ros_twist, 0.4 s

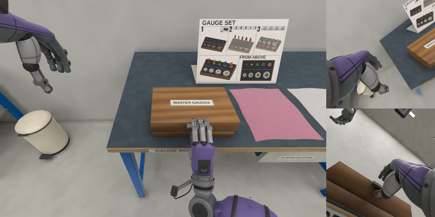R 464 -100 902, 100 -1 0, 0 0 100, 40, tips 15 19 125, 21 74 125, 4 74 125, -13 75 122. L 457 239 1103, 0 1 -100, -100 0 0, 61, tips 15 -9 125, 21 -84 125, 4 -85 125, -12 -85 122. Base. Head 0 46. Camera 175 0 1289, 70 0 -72, 0 -100 0

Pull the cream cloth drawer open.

right_twist: {linear: {x: -0.079, y: -0.008, z: -0.005}, angular: {x: 0.00, y: 0.00, z: 0.00}}
right_gripper: {position: 0.040}
right_thumb: {thumb_x: 0.000, thumb_y: 0.000, thumb_z: 0.000}
right_index: {index_x: 0.000, index_y: 0.000, index_z: 0.000}
right_middle: {middle_x: 0.000, middle_y: 0.000, middle_z: 0.000}
right_ring: {ring_x: 0.000, ring_y: 0.000, ring_z: 0.000}
left_twist: {linear: {x: 0.000, y: 0.000, z: 0.000}, angular: {x: 0.00, y: 0.00, z: 0.00}}
left_gripper: {position: 0.061}
left_thumb: {thumb_x: 0.000, thumb_y: 0.000, thumb_z: 0.000}
left_index: {index_x: 0.000, index_y: 0.000, index_z: 0.000}
left_middle: {middle_x: 0.000, middle_y: 0.000, middle_z: 0.000}
left_ring: {ring_x: 0.000, ring_y: 0.000, ring_z: 0.000}
cmd_vel: {linear: {x: 0.000, y: 0.000}, angular: {z: 0.000}}
head: {pan: 0.00, tilt: 0.00}
